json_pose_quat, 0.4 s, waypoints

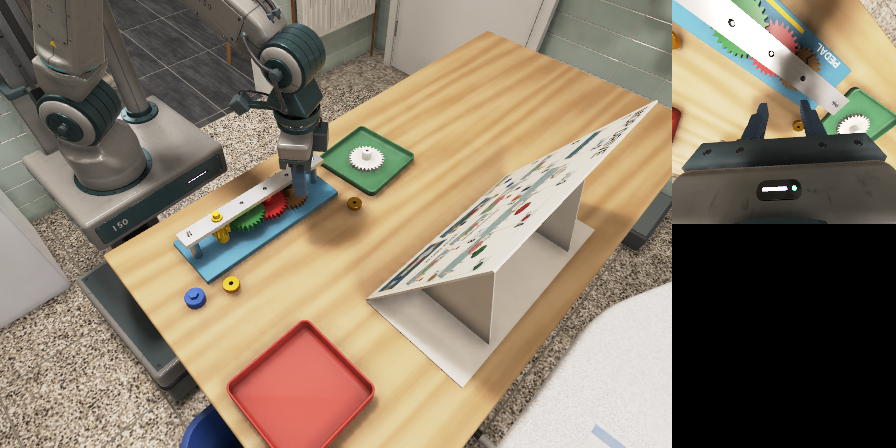R 497 172 96, 0 1 -100, -61 80 1, 44. Base. Camera 885 -177 617, -41 47 -78, 74 68 1
{"arm": {"position": [0.497, 0.172, 0.096], "rotation": [0.005, -0.319, 0.948, 0.006], "gripper": 0.044}, "base": [0.000, 0.000, 0.000]}

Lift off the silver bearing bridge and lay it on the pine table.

{"arm": {"position": [0.455, 0.115, 0.108], "rotation": [0.005, -0.646, 0.763, 0.001]}}
